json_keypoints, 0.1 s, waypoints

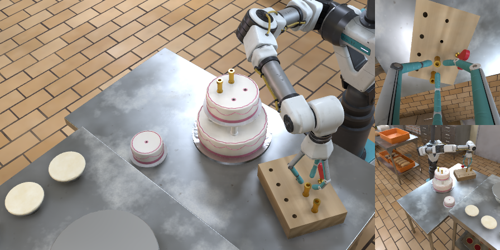R 532 212 138, 0 0 -100, -80 60 0, 32, tips 0 -22 199, 19 11 199, -19 11 199. Base. Camera 1246 674 1292, -37 -56 -74, -80 60 -6
{"arm": {"points": [532.0, 211.7, 258.5, 552.6, 196.5, 138.5, 511.4, 227.6, 138.5], "thumb": [0.0, -22.2, 199.5], "index": [19.0, 11.1, 199.5], "middle": [-19.3, 11.2, 199.3]}, "base": [0.0, 0.0, 0.000]}

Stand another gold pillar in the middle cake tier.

{"arm": {"points": [531.5, 211.5, 221.8, 548.5, 199.4, 101.8, 514.8, 224.6, 101.9], "thumb": [0.0, -16.8, 199.5], "index": [14.9, 8.1, 199.5], "middle": [-15.1, 9.2, 199.3]}, "base": [0.0, 0.4, 0.000]}
